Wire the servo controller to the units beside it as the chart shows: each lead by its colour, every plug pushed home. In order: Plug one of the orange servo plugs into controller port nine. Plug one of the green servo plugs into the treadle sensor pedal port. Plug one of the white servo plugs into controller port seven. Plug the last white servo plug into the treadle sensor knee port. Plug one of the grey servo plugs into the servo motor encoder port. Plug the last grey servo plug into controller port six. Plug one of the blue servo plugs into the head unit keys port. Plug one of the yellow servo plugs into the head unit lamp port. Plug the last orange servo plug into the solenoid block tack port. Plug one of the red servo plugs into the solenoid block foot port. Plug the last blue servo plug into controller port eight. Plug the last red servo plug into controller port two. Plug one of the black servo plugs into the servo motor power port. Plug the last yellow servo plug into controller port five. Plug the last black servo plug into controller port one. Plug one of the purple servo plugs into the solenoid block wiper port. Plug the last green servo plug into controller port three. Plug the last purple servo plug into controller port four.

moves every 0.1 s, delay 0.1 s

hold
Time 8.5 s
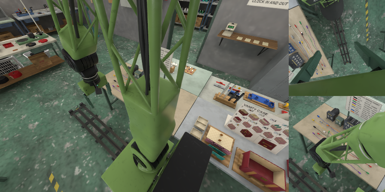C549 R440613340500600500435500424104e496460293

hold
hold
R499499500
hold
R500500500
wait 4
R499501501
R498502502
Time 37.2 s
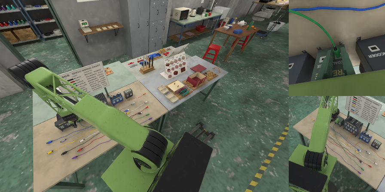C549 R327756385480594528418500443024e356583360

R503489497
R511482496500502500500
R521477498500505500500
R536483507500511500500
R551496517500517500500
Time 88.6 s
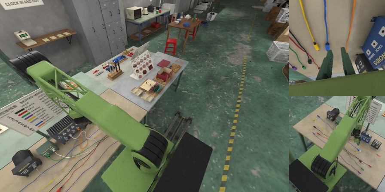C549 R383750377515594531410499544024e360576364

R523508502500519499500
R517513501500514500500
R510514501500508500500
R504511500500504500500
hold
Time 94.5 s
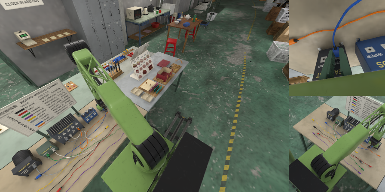C549 R379756421473594519442500419015e395580410

R491500506
R492500506
R493500505501500501500
R499501500500500500500
R499501500501500501500
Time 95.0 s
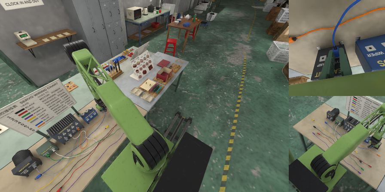C549 R378756422474595519442500419015e395580410

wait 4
R500500500
hold
hold
hold
R500500500500500500510
R500500500500500500509
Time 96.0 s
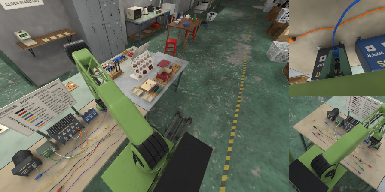C549 R378756421473594520442500419015e395580410

hold
hold
hold
R500497499
R501492498
R505484495501502501500
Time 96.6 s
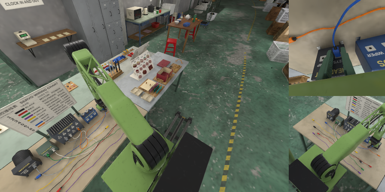C549 R378755421473594520442500419024e395579409

R509477490501505501500
R511481484500512501500
R510492480500519500500
R510501478500523500500
R510503476500525500500
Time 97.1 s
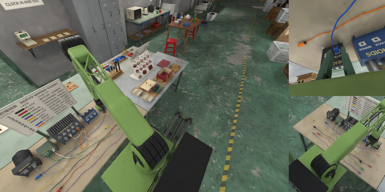C549 R383747415476594525429500430024e393572404

R511502476500526500500
R509502476500526499500
R510502476500526499500
R510502476500525500500
R510502476500525500500
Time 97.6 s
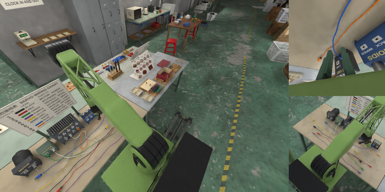C549 R389748401492594533403500476024e379575391

R510502476500526499500
R510502475500526499500
R510502475500525500500
R511502476500525500500
R510502475500525499500
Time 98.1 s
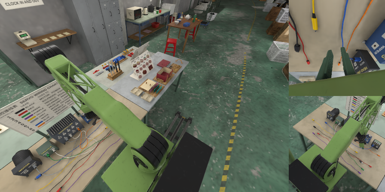C549 R394749387508594534403499524024e369577379

R510502475500525499500
R510502475500525500500
R509505478500522500500
R507510482500518500500
R504513488500513500500
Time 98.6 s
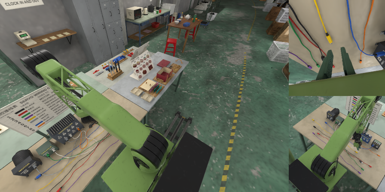C549 R399751375521594528420499561024e364579372

R502513494
R501510498499502500500
hold
R500500500500500500500
hold
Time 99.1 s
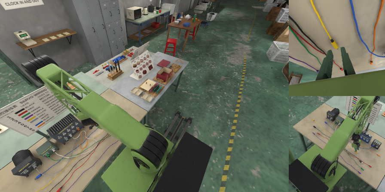C549 R401756372524594524429500570024e361585371

R500500500
hold
hold
hold
R500500500500498500500
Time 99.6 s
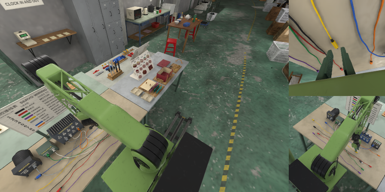C549 R401756372524594525429500570024e361585371

R500500499500495500500
R500501498500491500500
R501503497500489500500
R502512499500490500500
R502522501499493500500
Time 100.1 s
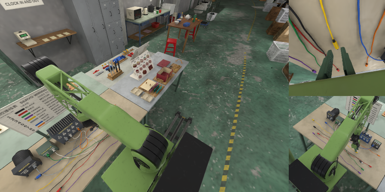C549 R401757371520594528420500559024e360586370

R502522502500496500500
R502514503500499500500
R501507501
R500503501500500500476
R500501500
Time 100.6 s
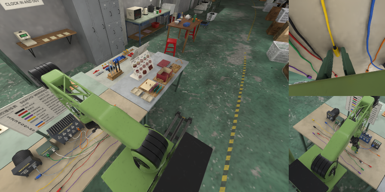C549 R402765372519594528417500556024e359596373

hold
hold
hold
hold
R500499500
R500495500500499500500
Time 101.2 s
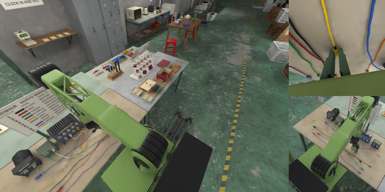C549 R402765372519594528417500555012e359596373

R499488500500497500500
R498479502500492500500
R498474506500487500500
R498481516500482500500
R497490527500478500500
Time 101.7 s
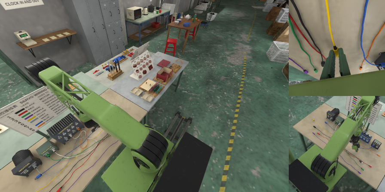C549 R401756374515594531409500542012e363586374

R497496533500476500500
R497497534500475500500
R497497533500475500500
R496498533500475501500
R497498533500475501500
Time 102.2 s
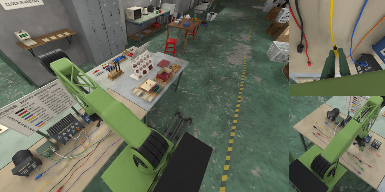C549 R399754390502594534400501502012e373583388

R498498533500475500500
R497497533500475500500
R497497533500475501500
R497497533500475501500
R497498533500475501500
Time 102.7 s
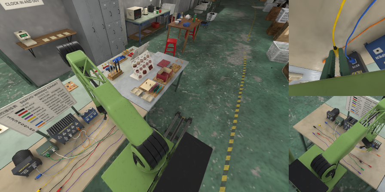C549 R398753410484594530412500452012e394579409

R496499532500475500500
R494501531500476500500
R486507527500481500500
R480512522500488500500
R482509515500494500500
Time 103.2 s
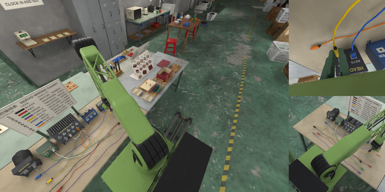C549 R392754426473594521439501421012e405580418

R488503510
R494500504
hold
R500500500
hold
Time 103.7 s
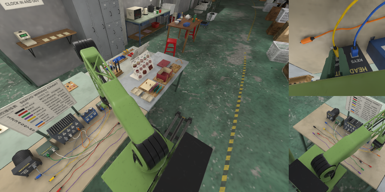C549 R388756429473594520441500419012e405581418

hold
hold
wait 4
R498500501500499500500
R497500502
R497500502
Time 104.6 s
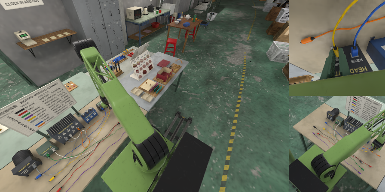C549 R388756429473594520442500419012e405581418

R497500502
R496500503
R495500503
R495500503500500501500
R494500504
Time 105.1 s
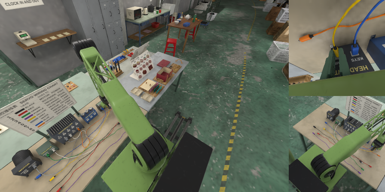C549 R386756430473594520442500419012e404581417

R493500505
R492500505
R492500506
R493500504
hold
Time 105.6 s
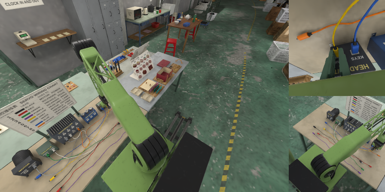C549 R385756431473594519442500419012e404581417

R499501500500500500500
R499500500500500501500
hold
hold
R499500500
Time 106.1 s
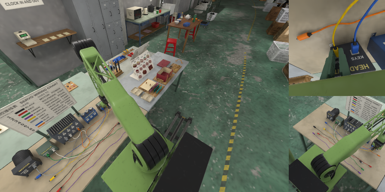C549 R385756431473594519441500419012e404581417

hold
R499500500501499501512
hold
hold
R499500500
R500499500
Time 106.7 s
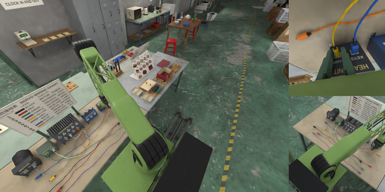C549 R385756431472594520442500418024e404581417

R501495499
R504489498500501500500
R507481497501503501500
R510477496501507501500
R512485499500515500500
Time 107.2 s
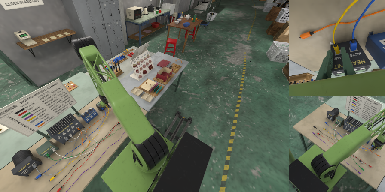C549 R386751431472594521440500420024e405576416

R511496504500521500500
R511503506500524500500
R511503506500525500500
R511502505500525500500
R511502505500525499500
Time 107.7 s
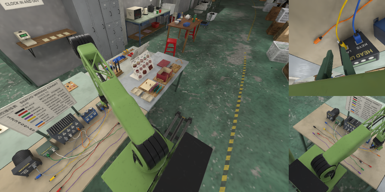C549 R393748433482594531413499451024e404573414

R512502506500526499500
R512502506500526500500
R512502506500525500500
R511502505500525499500
R511502504500525499500
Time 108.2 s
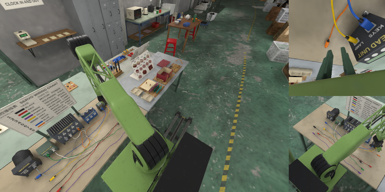C549 R399749435497594535400499493024e402574413

R511502505501525500500
R511502505501525500500
R511503504500524499500
R509507504500520499500
R507512503500516500500
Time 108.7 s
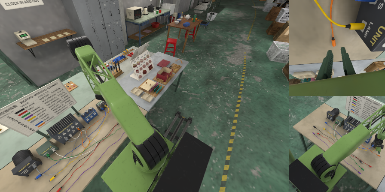C549 R405750438514594533408500539024e401576412

R505514501500510500500
R502512500
R501506500500501500500
R500502500
hold
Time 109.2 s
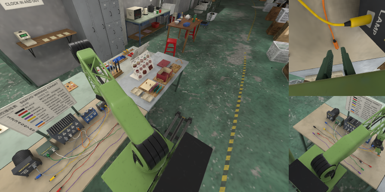C549 R407756439519594530416500554024e400582414

hold
hold
R500504501
R501509501499499500500
R501515502
R502519503499499500500
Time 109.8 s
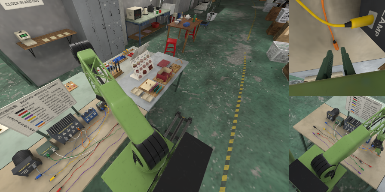C549 R407758439519594529415500553024e400583415

R502516503
R502511502
R501506501
R500503501500500501476
hold
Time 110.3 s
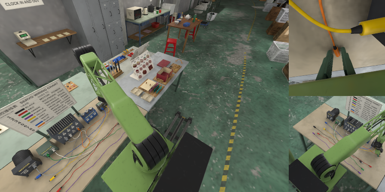C549 R408765440519594529415501552024e400590418

hold
hold
hold
hold
R500499500
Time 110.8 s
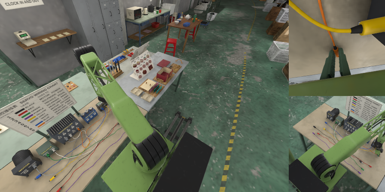C549 R408765440518594529415500552012e400590418

R500495500
R499488498500499500500
R496477494500497500500
R492470488500493499500
R486472480500485499500
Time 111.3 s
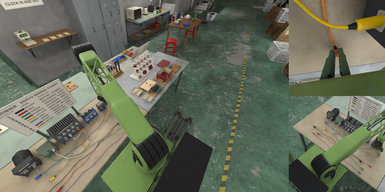C549 R407760439517594529414500550012e400585416

R480480472500479500500
R476486468500476500500
R476490467500475500500
R476493467500474500500
R476496467499474500500
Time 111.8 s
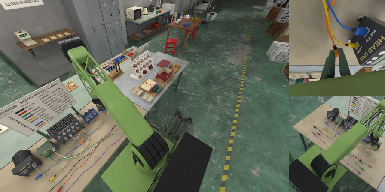C549 R396749423504594534400501510012e390574402

R476499467499474500500
R476500467500474501500
R476501467500474501500
R476502467499475500500
R475503467499475500500
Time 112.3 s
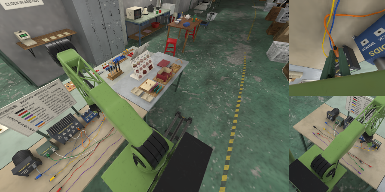C549 R383749405487594532408501461012e380574392

R476505467500474500500
R476507468500474501500
R475509473499476501500
R474513488499481500500
R475515503500487500500
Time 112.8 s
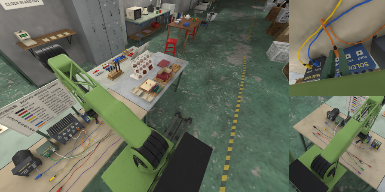C549 R370751389475594524432500427012e373578384

R480511510500493500500
R487504509
R494500505
R497500502500500501500
hold
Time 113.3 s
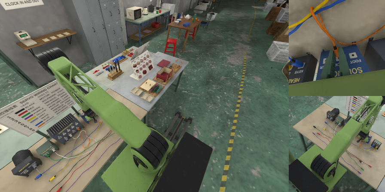C549 R361756392473594520442501419012e371581385

hold
hold
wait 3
R499500501499500499500
R498500502
R497500503
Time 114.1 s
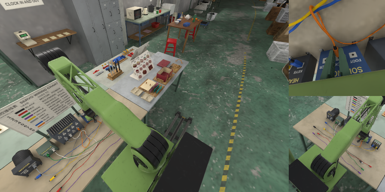C549 R361756392473594519442500419012e372581385

R497500503
R496500503
R496500503
R495500503
R494500504
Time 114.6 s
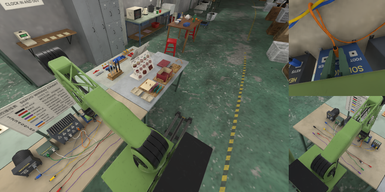C549 R359756393474595519442500419012e372581385

R493500505
R493500506
R492500506
R494500504
hold
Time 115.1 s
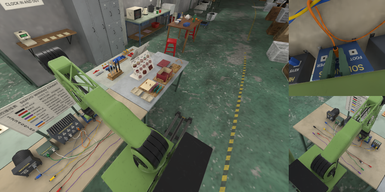C549 R358756394474595518442500419012e372580385

hold
R497500502
R500500500501500501512
R501500499
hold
hold
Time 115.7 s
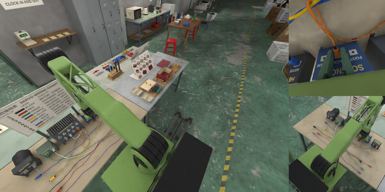C549 R358756394474595519442500419024e372580385

R500499500
R502495499
R505489498501501501500
R512481497501503501500
R520477498500507501500
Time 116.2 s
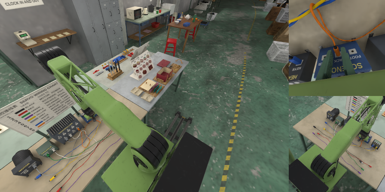C549 R360754393473594520441500419024e372578384

R532485503500514501500
R542496508500521500500
R547502510500525499500
R548502510500525499500
R549502511500525500500
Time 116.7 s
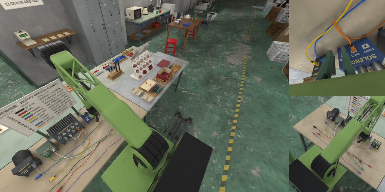C549 R378748396479594527420500440024e378574389

R549503511500526500500
R549503511501526499500
R548502510501525499500
R548502510500525499500
R549503510500526500500
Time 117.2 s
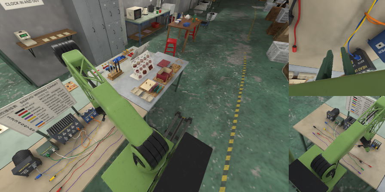C549 R407749402496594534401500488024e390578404

R549503510500526500500
R548502510500525499500
R548502510500525499500
R546503509500524500500
R539507508500521500500
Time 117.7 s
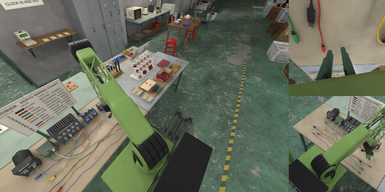C549 R431750407510594532405500531024e401581415

R530511506500516499500
R518514503500510499500
R508512501
R502507500
hold
